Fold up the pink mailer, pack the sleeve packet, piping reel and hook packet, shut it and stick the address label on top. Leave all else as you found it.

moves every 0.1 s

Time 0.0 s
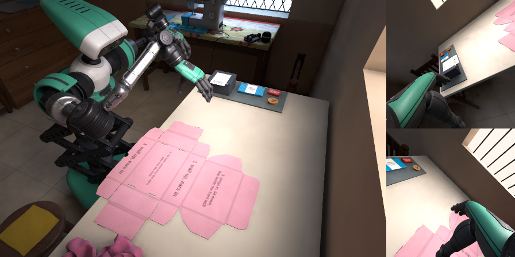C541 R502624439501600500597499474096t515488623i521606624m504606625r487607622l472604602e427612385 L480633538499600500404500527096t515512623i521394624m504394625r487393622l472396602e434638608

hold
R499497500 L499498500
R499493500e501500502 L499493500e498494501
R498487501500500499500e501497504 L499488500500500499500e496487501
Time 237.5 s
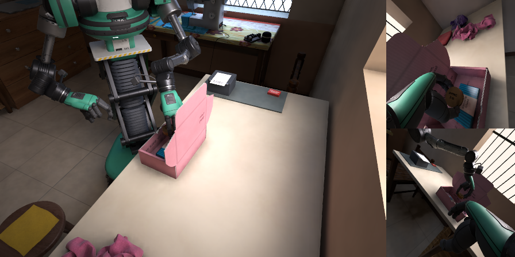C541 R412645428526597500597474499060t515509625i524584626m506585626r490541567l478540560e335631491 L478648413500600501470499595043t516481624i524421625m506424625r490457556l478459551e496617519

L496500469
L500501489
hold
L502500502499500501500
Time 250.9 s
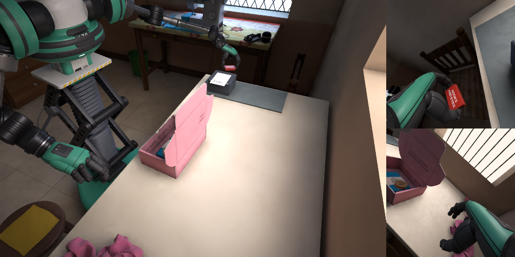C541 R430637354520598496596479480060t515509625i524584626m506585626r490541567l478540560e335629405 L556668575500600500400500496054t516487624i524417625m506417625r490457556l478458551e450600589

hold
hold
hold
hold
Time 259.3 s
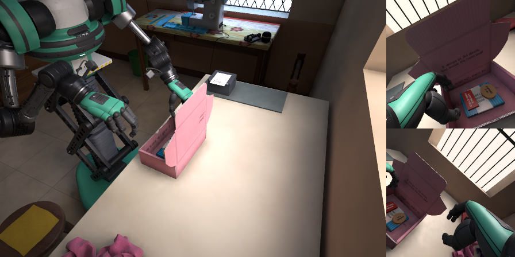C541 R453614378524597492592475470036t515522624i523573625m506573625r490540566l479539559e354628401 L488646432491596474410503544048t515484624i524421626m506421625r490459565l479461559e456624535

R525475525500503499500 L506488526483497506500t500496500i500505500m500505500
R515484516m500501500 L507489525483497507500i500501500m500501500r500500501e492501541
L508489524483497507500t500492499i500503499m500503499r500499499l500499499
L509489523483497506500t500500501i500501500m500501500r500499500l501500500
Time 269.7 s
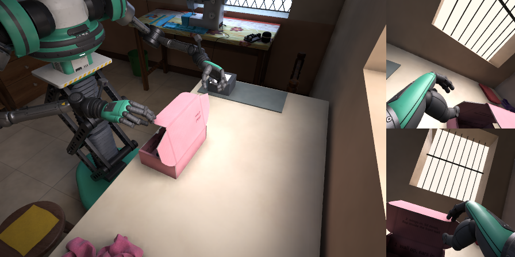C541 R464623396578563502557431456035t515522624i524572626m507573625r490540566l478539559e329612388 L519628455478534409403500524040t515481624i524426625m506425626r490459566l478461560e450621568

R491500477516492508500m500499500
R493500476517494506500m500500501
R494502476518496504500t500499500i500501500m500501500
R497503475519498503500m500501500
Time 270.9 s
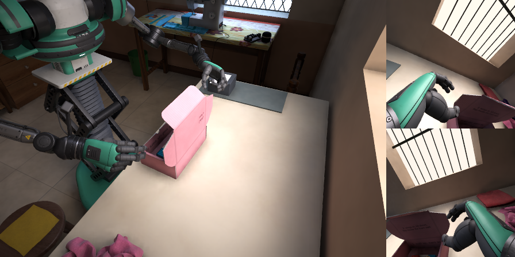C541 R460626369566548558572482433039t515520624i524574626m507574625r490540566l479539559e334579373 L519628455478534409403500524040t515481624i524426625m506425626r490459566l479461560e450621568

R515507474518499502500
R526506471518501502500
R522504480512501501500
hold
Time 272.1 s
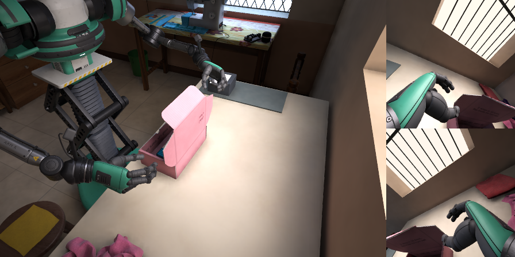C541 R468628359565534568572500431039t515520624i524574626m507574625r490540566l479539559e348580371 L519628455478534409403500524040t515481624i524426625m506425626r490459566l478461560e450621568

hold
R513506511i500499500 L502505485t500499500i500501500m500501500
R526511521t501505500i499497500m500498500r500500499l500500499 L504509471t501495499i500502500m500503499r500500499l500500499
R526510523t500502500i500497500r499500500l500499500 L501508470t500497500m500503500r500501500l501500500
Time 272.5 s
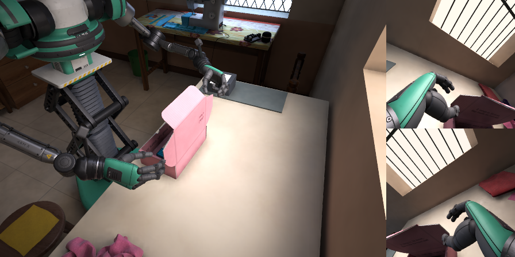C541 R475631364565534568572500431036t515522624i523572626m507573625r490540566l479539559e352583372 L520631448478534409403500524036t515478624i524427625m506427625r490459566l478461559e451623562

R517504519t500506500i500495500m500493500 L496504478t500493500i500507500m500507500
R511501518t500503500i500495500m500495500l500500501 L491501483t500497500i500505500m500505500
R509499517t500503500i500494500m500495500 L490499485t500496500i500505500m500505500
R506499511t500503500i500495500m500495500 L494499490t500497500i500505500m500505500
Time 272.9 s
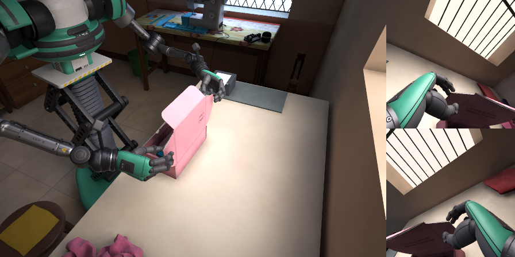C541 R480632371565534568572500431026t515526624i524566626m507567625r490540566l479539560e355585373 L517631440478534409403500524025t515473624i524433625m506433625r490460566l479461560e451625556

Rt500503500r501500500 Lt500497500
Rt500503500i500498500 Lt500499500i500501500m500501500
Rt500504500i500496500m500497500 Lt500494499i500503499m500503499r500499498l500500499
Rt500504500i500494500m500495500 Lt500496500i500505500m500505500r500499500l499500500
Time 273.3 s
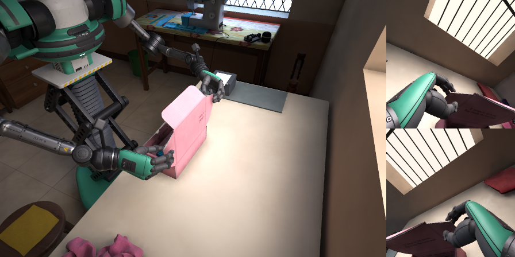C541 R481632372565534568572500431017t515530624i524562626m507562625r490540566l479539560e356585373 L517631440478534409403500524017t515469624i524437625m506438625r490460565l479461559e450626555

Rt500504500i500494500m500495500
Rt500504500i500494500m500495500 Lt500498500i500504500m500504500
Rt500504500i500494500m500495500 Lt500497500i500505500m500505500l501500500
Rt500504500i500494500m500495500 Lt500496500i500505500m500505500
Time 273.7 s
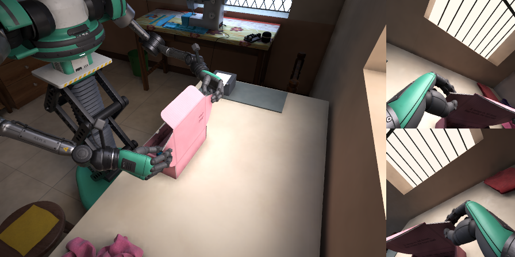C541 R481632372565534568572500431005t515535624i524554626m507555625r491540566l479539560e356585373 L517631440478534409403500524008t515466624i524443625m506443626r490459566l479461560e450626555

Rt500504500i500495499m500494500 Li500505500m500505500
Rt500504500 Lt500496501i500505500m500499500
Rt500501499m499499499 Lt499496500i500504500
Rt500506498i499497499m499498498r500500499l500500499 Lt500495500
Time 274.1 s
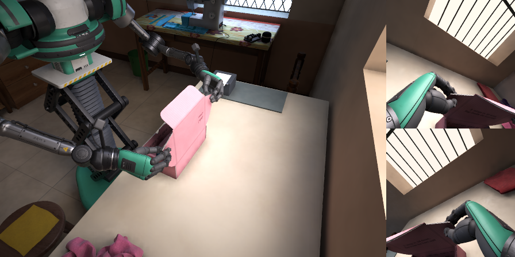C541 R480632372565534568572500431001t515536624i524551625m506553626r491540566l479539560e356585373 L517631440478534409403500524002t515462625i524448626m506443626r490459566l479461560e450626555

Rt501510497i498495499m499496497r500500497l500500497 Lt500496499i499503499m500504499r500500499
Rt501511496i498495498m500495497l501500497 Lt501493497i498505498m500507498r500500497l500500498
Rt501511497i498494498m500494498r500500497 Lt501489496i498507497m499508497
Rr500500497l501501497 Lt501489496m499505498r499500497l501500497
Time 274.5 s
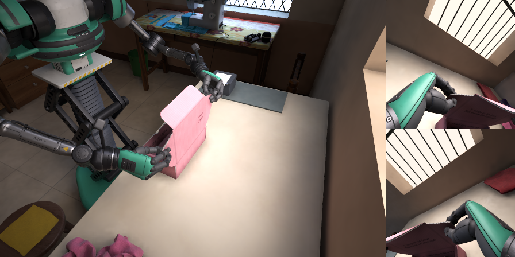C541 R480632372565534568572500431000t515537624i523550625m507552625r491540563l479539557e356585373 L517631440478534409403500524000t515462624i524449625m506447625r491459564l479461558e450626555

Ri499494498 Lt501488496i499507498m499505498r499500497
Rm499494497r499500497l500500498 Li498506498r500500497l501500498
Rt501511496r499500497l500500498 Lr500500497l500500498
hold
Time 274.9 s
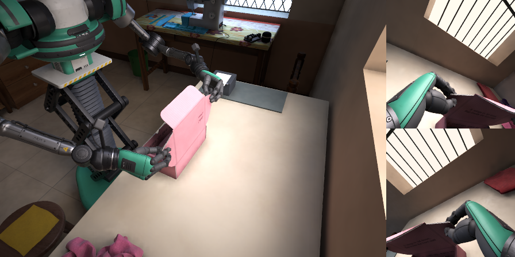C541 R480632372565534568572500431000t515537624i524550625m506552626r490540559l479540553e356585373 L517631440478534409403500524000t515462624i523449626m506447625r490460560l479461555e450626555

Rr500501498l500501498 Lr500499497l500500498
hold
Lr500499497l500499498
Rr500501499l500501499
hold
Lr499499499l500499499
Rr500501499
hold
R499499501
hold
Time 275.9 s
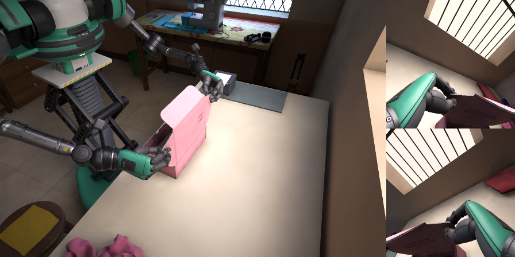C541 R480632372565534568572500431000t515537624i524550625m506552625r490542556l478542551e356585373 L517631440478534409403500524000t515462624i523449626m506447625r490458556l478459551e450626555

hold
hold
Le508492507
Le517481515
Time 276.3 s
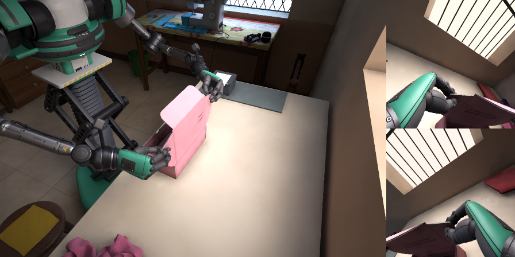C541 R480632372565534568572500431000t515537624i524550625m506552625r490542556l478542551e355585373 L517631440478534409403500524000t515462624i523449626m506447625r490458556l478459551e452625556

L500499500e522474518
Le522472515
Le520474512
Le517475509
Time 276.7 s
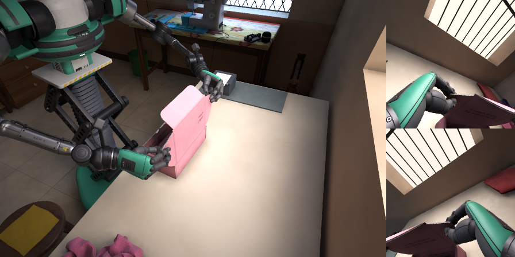C541 R480632372565534568572500431000t515537624i524550625m506552625r490542556l478542551e355585373 L517631440478534409403500524000t515462624i523449626m506447625r490458556l478459551e461613563

L500500501e514478506
Le512480504
Le510483503
L500499500e509486502
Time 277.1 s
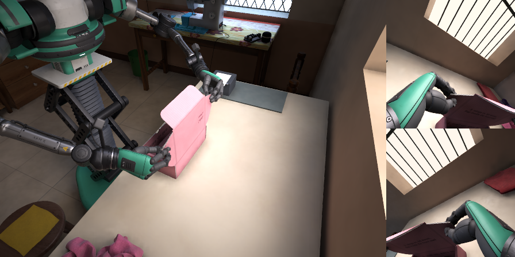C541 R480632372565534568572500431000t515537624i524550625m506552625r490542556l478542551e355585373 L516631440478534409403500524000t515462624i523449626m506447625r490458556l478459551e466605565

Le508487501
R500500501500502500500 L498499499500499500500e503495501
R498499504500508500500 L493500500500492500500e486520501
R495500508500514500500 L490500501500486500500e471541499
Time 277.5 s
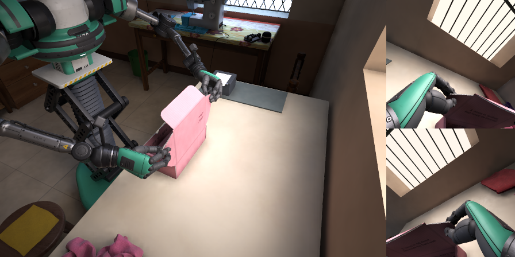C541 R480632372570534562567500425000t515537624i524550625m506552625r490542556l478542551e353587373 L516631440485535408401500516000t515461624i523449626m506446625r490458556l478459551e465605565

R493500510500515500500 L489500502499484500500e468543495
R495500511500513500500e479544518 L490500500499486500500e471537491
R497500511500512500500e483548524 L490500498499486500500e472533488
R496501513501515500500t503510497r499501499e486552532 L487500497499484500500t503490497i499507497m500507497r500499500l500499499
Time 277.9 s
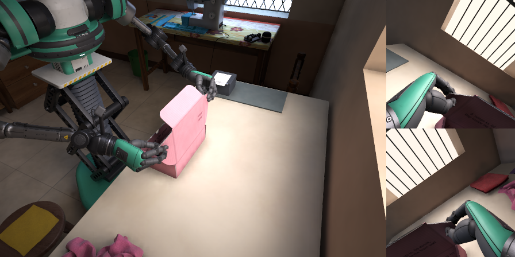C541 R478632375581535547550500413000t514539623i524550626m506553626r490542556l478542551e344603380 L513631441505535406400500495000t514460624i523448626m506445626r490458556l478459551e453620563

R495501516501517500500e490553538 L484500496500483500500
R495500517500519499500t503508498i498492497m499492496e496550542 L482500494500482500500
R497500518500519499500e503545544 L482500491499482500500t503492497i497510496m500508496
R499500519500519499500 L484500490499481500500
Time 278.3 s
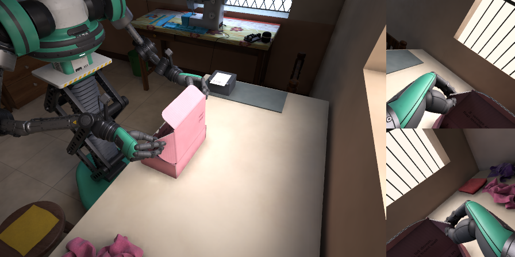C541 R475632379591535523525500403000t515538624i525551626m506551625r490543556l478542551e341623395 L507631440530535411405501468000t515460624i524447626m507447625r490457556l478458551e440632554

R501500519500518499500i497491496m500495497 L485500489499481500500i497509496m499506497
R502500519500518500500 L484501488500482500500
R503500520500518500500 L484501487500482501500e486507465
R502501522500517499500t502511497m500497499 L484502487500483501500i498509497m500503499e497502469
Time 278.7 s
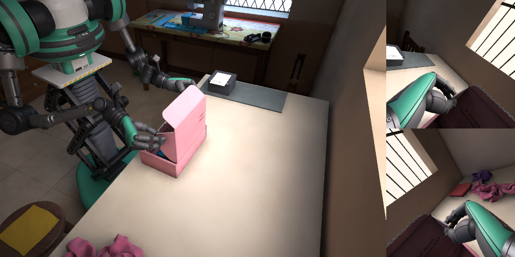C541 R475632385594535498498500400000t516537624i525552626m506551624r490543556l478542551e348635414 L502631436553534422417500444000t516462624i524446626m506448625r490457556l478458551e430638539

R501503522500515499500 L483504489500486500500e501499475
R497507523500510500500 L480508491500491500500e500499485
R493511522500504500500 L478512495500496500500e495501494
R489515518t500511496 L479516500500499501500e491503504
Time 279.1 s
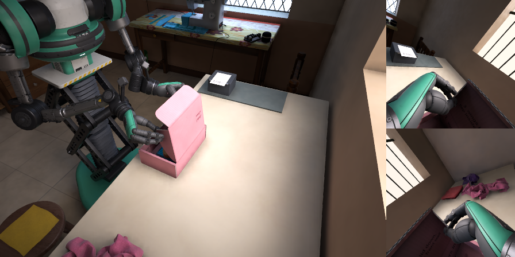C541 R472635392593534484484500401003t517537625i527556627m506554626r490543556l478542551e351639426 L495634436564533430426501433003t517462624i525442627m506445626r490457556l478458551e430638532

R487518514 L482519504
R487520509 L485521506t499489497i497514495m500507497
R488521507t500509497i494484495 L488522508
R488522504e483499500 L490523509
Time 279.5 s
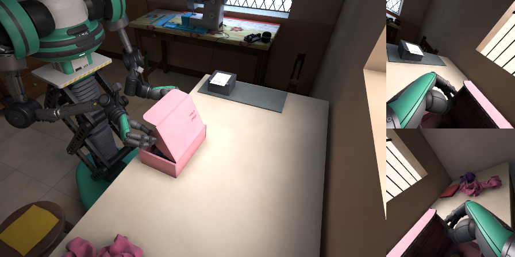C541 R466642394593534485484500401002t517537624i526555627m506552626r490543556l478542551e343640429 L490641440564533430426500433002t516462625i526444627m507447626r490457556l478458551e426640537

R489520502500499501500e485498498 L493521508
R495513502 L496514504m499503498
R500506502t500511496m500497498
Lt502489496i496512496
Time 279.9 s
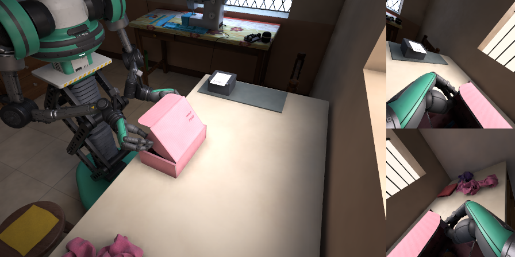C541 R463646394593534485484500401000t516537624i524553626m506551625r490543556l478542551e339639429 L488645442563533430426500433001t515462625i526445627m506448625r490457556l478458551e424640541

hold
Rt500507498i498492497m500499499
Rt500502500i500498500m500499500
Rt500499500i500501500m500501500
Rt500499500i500503501m500502500
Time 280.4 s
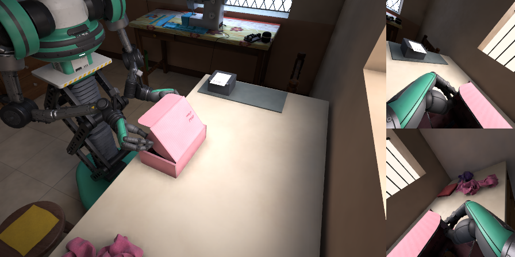C541 R463646395593534485484500401003t516535625i525554627m507552625r490543556l478542551e339639429 L488645442563533430426500433001t515462624i525445627m506448625r490457556l478458551e424640541

Rt500499499m500503500
Rt500498499i500506501m500503500
Rt500493500i500507498m500509500r500499502l500499502
Rt499495501i498505497r501497503l500500503
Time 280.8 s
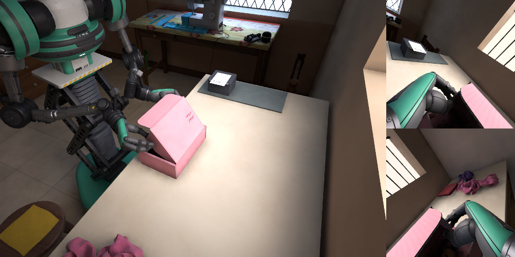C541 R464646395593534486485500401014t516531624i525561627m507558625r490542557l478541552e339639429 L488645442563533430425500433000t515462624i525446627m506448625r490457556l478458551e424640541

Rt499498501i499506496r500498506l500499504
Rt499502500i499505496r500499504 Li496512495m500502500
R498499501t499500500i499505498m500503501l501497504
R491498504500499500500i500501501r500500502l501498503
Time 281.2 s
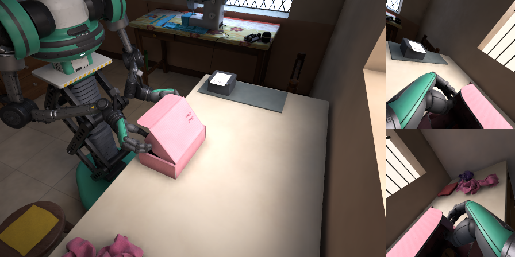C541 R463646395593534486485500401021t515530624i523568623m507565626r490540562l478539557e339639429 L488645442563533430425500433000t515462624i524447626m506448625r490457556l478458551e424640541

R484497505500497500500t500496500i500500502m499505500r500500502l501499503
R481496500500495501500t500497500r500500502
R481495492500494501500t500495500i500502501m499505499r500500502
R482495481501493502500m500502500r500500502
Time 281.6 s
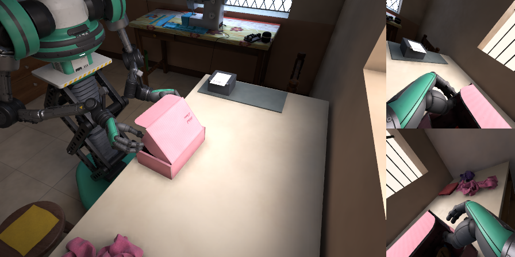C541 R455644394593536493493500400028t515526625i523568625m506570625r490540564l479539559e330636425 L488645442562534430425500434000t515462624i524447626m506448625r490457556l478458551e424640541

R486493475500491504500t500496500i500503500m501502500r500500502e479479462
R494489478499489508500t500497500i500502500m501501500
R500485482497488512500t500497500i500503500m500503500
R502484485497487514500t500497500i500503500m500503500
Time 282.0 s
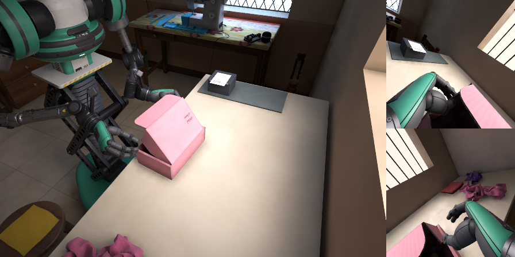C541 R453640386588548507509498400035t515522625i523572625m506572625r490540566l479539559e324627408 L488645442562534430425500434000t515462624i524447626m506448625r490457556l478458551e424640541

R502483486497487514500t500497500i500503500m500503500
R502484486497487513500t500497500i500503500m500503500
R502484486497487513500t500497500i500503500
R502484486497487514500t500496500i500504500m500503500
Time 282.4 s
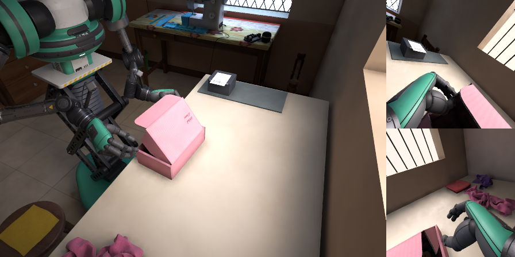C541 R453634381574564520529497404042t515518625i523576625m506576625r490540566l479539559e325612390 L488645442562534430425500434000t515462624i524448626m506448625r490457556l478458551e424640541

R502484488497487514500
R503485492497487514500t500496500i500503500m500504500
R504486497497488513500
R506487506497488513500t501497500i500503500m500504500
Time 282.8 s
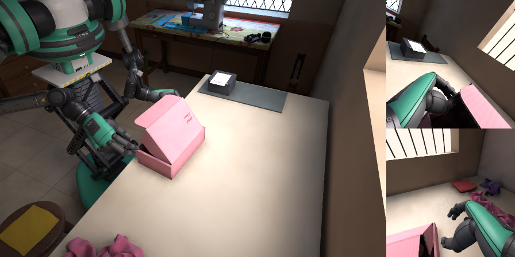C541 R454628379555579528546500411050t514514625i523579625m506580625r490540566l479539559e330600381 L488645442562534430425500434000t515462624i523448626m506448625r490457556l478458551e424640541

R508489513496487514500t501497500i500503500
R509490518495487514500t500497500i500504500m500503500
R509490520495488513500t500497500
R509490521495488513500t500497500i500503500m500503500
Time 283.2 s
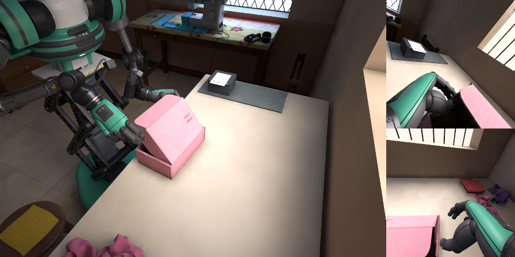C541 R456624387532590531561505421057t515511625i523583625m506583625r490540566l479539559e341601379 L488645442562534430425500434000t515462624i523448626m506448625r490457556l478458551e424640541

R509490521495487513500t500497500i500503500m500503500
R509490521495487513500t500497500i500503500m500503500
R510491521495488513500t500497500i500503500m500503500e538495500
R511492521494488513500t500497500i500503500m500503500
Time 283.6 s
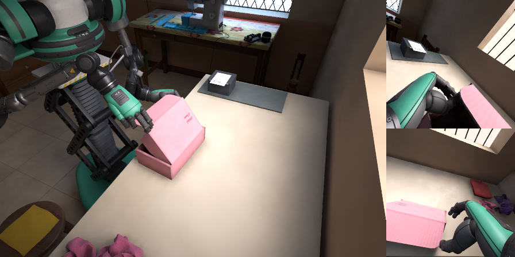C541 R460620395508596528573513433065t515507625i523587625m506587625r490540566l479539559e357601378 L488646442562534430425500434000t515462624i523448626m506448625r490457556l478458551e424640541

R513494523495488513500
R522498532496488513500
R530503540497489513500
R534506543497489512500
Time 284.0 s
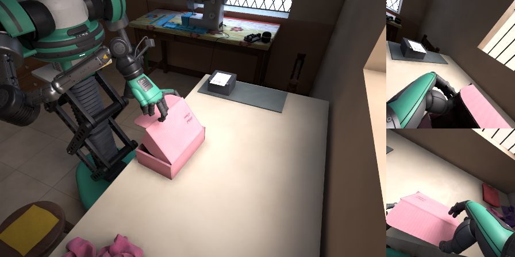C541 R469621410485596522580525445067t515506625i523588625m506588625r490540566l479539559e379599383 L488646442562534430425500434000t515462624i523448626m506448625r490457556l478458551e424640541

R534508542497489511500
R533512541498491509500
R528516537498493507500
R516520525
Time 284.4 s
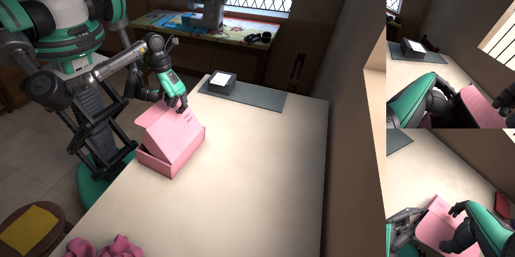C541 R482626426470594516582534455067t515506625i523588625m506588625r490540566l479539559e399596396 L488646442562534430425500434000t515462624i523448626m506448625r490457556l478458551e424640541

R507519511
R501512502
R500504500
hold
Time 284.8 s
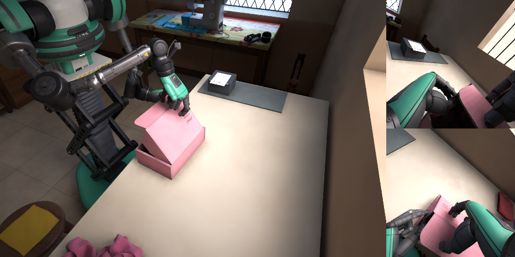C541 R483630427470594516582534454068t515505625i523588625m506588625r490540566l479539559e400598399 L488646442562534430425500434000t515462624i523448626m506448625r490457556l478458551e424640541

R500500500
Lt501493498i499507497m500501499
Lt500498500i500502500m500501500
Lt500501500i500499500m500499500
Lt500501500i499499500m500498500
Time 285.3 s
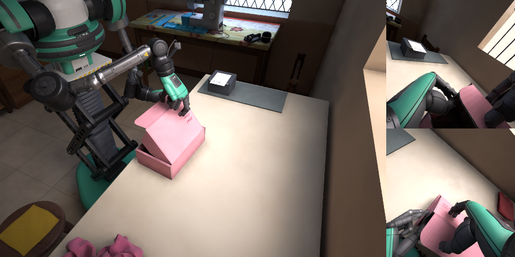C541 R483630427470594516582534454068t515505625i523588625m506588625r490540566l479539559e400598399 L488646442562534430425500434002t516464625i524447626m506447626r490457556l478458551e424640541

Lt500502500i500497500m500498500
Lt500502499i500495500m500497500
Lt500506499i501489499m500492500r500501502l500501501
Rt501500499 Li501487498m500492500r500500504l501503503
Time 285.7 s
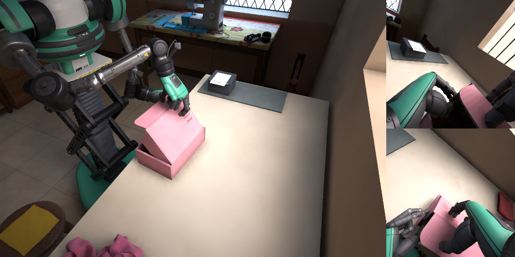C541 R483630427470594516582534454068t515505625i523588625m506588625r490540566l479539559e400598399 L488646442562534430425500434011t515468624i523442627m506441625r490458557l478459551e424640541

Lt500503500i500491498r500501504l501501504
Lt500499500i500497499r500501503l501501506
L498499501t500500501i500499501m500498500r500503504
L492498505500502500500r500502504l501501504
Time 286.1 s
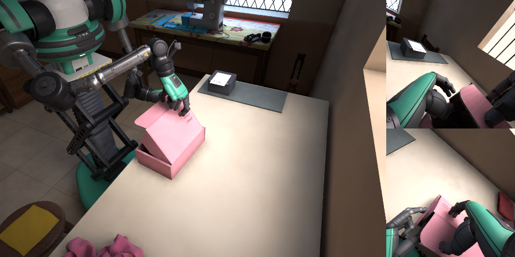C541 R483630427470594516582534454068t515505624i523588625m506588625r490540566l479539559e400598399 L487646442562534429425500434018t515470625i524436625m506437625r490460563l478460557e424640541

Rt500500501 L487497510500504500500t500504500i500497500m500496500l500500502
L489496516501505500500r500500502
L496495521501506501500r500500502l500500501
L506494525502508502500t500503500i500497500m500496500e511490537
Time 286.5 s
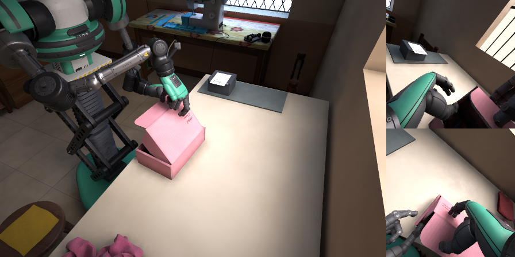C541 R482630427470594516582534454068t515505624i523588625m506588625r490540566l479539559e400598399 L484644449555536425420500441025t515473624i524433625m506433625r490460566l478461559e423639551

Re500497498 L513494524503510502500t500503500i500497500e518485538
L518495515505513502500t500504500i500496500m500496500
L519497506508516502500
L519497502509517501500t500503500i500497500m500497500
